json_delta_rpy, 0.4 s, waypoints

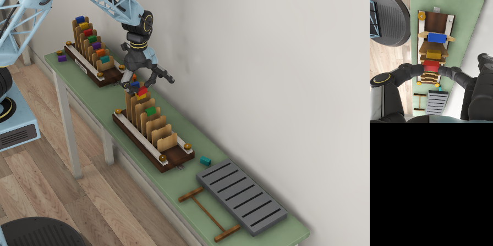R 577 -47 209, 0 0 -100, 99 13 0, 29, tips 0 -28 159, 30 108 169, 0 24 160, -30 115 165. Base. Camera -60 -1420 1284, 40 66 -63, 86 -51 0

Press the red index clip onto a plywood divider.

{"arm": {"position": {"x": 6.2, "y": -13.0, "z": -24.0}, "rotation": {"roll": -0.3, "pitch": -0.6, "yaw": -3.8}, "grip": 0.09, "thumb": {"thumb_x": 0.0, "thumb_y": 14.0, "thumb_z": -7.0}, "index": {"index_x": 0.0, "index_y": -1.6, "index_z": 0.9}, "middle": {"middle_x": 0.0, "middle_y": -20.0, "middle_z": -9.0}, "ring": {"ring_x": 0.0, "ring_y": -0.1, "ring_z": 0.7}}, "base": {"forward": 0.1, "left": 0.0, "turn_left": 0.0}}
